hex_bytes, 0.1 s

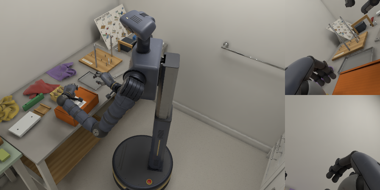R -266 1086 1234, -73 50 48, -34 -86 38, 19, tips 14 30 124, 23 64 125, 6 64 125, -10 41 66, -21 39 60. L -416 1190 1199, 2 87 50, -4 50 -87, 61, tips 13 0 124, 21 -76 125, 4 -76 125, -13 -77 122, -27 -79 109. Base. Camera 1312, 3 70 71, 100 -4 0

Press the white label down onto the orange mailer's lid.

800800800800800800CD08008008008008008008008008008008008008008008007D982286B80080080061E8057DE802800800800800800800800800800800800800800800800
